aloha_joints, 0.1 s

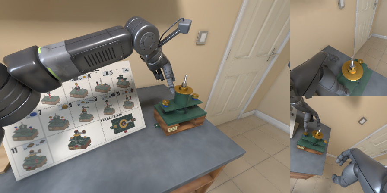R joints 160 62 -85 100 -77 109 -140, 403 -323 303, 0 0 -100, 100 1 0, 36, tips 15 21 124, 23 72 125, 6 72 126, -10 40 66, -21 39 60. L joints 130 11 -88 72 94 -64 66, 602 -109 191, -8 -43 -90, -99 17 0, 92, tips 15 6 124, 23 -100 126, 7 -103 125, -10 -40 66, -21 -39 59. Torso joints 133. Base. Head 0 17. Camera 216 -3 367, 86 0 -52, 0 -100 0
[2.269, 0.188, -1.531, 1.257, 1.638, -1.113, 1.150, 0.96, 0.015, 0.006, 0.124, 0.023, -0.100, 0.126, 0.007, -0.103, 0.125, -0.010, -0.040, 0.066, -0.021, -0.039, 0.059, 2.784, 1.082, -1.484, 1.737, -1.350, 1.908, -2.449, 0.37, 0.015, 0.021, 0.124, 0.023, 0.072, 0.125, 0.006, 0.072, 0.126, -0.010, 0.040, 0.066, -0.021, 0.039, 0.060, 0.133, 0.000, 0.000, 0.000, -0.001, 0.297]

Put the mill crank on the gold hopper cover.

[2.296, 0.309, -1.535, 1.420, 1.615, -1.151, 1.233, 0.74, 0.015, -0.006, 0.124, 0.023, -0.092, 0.126, 0.007, -0.091, 0.125, -0.010, -0.040, 0.066, -0.021, -0.039, 0.059, 2.784, 1.080, -1.484, 1.738, -1.349, 1.908, -2.447, 0.37, 0.015, 0.022, 0.124, 0.023, 0.072, 0.125, 0.006, 0.072, 0.126, -0.010, 0.041, 0.065, -0.021, 0.039, 0.060, 0.133, 0.000, 0.000, 0.000, 0.000, 0.299]
